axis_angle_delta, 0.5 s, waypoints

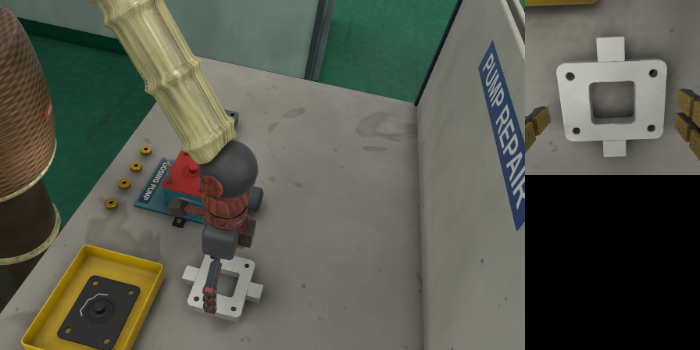R 575 -428 40, 0 1 -100, 35 94 1, 132. Camera 525 -852 737, 16 69 -71, 99 -13 10

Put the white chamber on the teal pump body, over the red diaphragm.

position: 0.2 0.0 -3.1
